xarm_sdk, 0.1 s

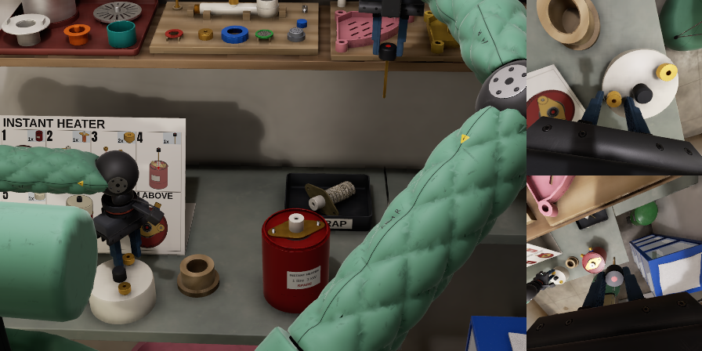R 879 -374 526, 0 1 -100, 0 -100 -1, 30. L 751 124 82, 0 1 -100, -86 51 0, 38. Camera -481 -397 1182, 81 15 -57, 17 -98 -2
right.set_servo_cartesian([878.9, -374.1, 526.4, -179.6, 0.1, -0.1])
right.set_gripper_position(235)
left.set_servo_cartesian([751.1, 124.0, 81.8, 179.8, 0.3, -121.0])
left.set_gripper_position(291)

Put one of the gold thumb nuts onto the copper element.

right.set_servo_cartesian([879.0, -374.2, 526.5, -179.6, 0.1, 0.0])
right.set_gripper_position(0)
left.set_servo_cartesian([751.4, 123.2, 82.0, 179.7, 0.2, -121.0])
left.set_gripper_position(0)
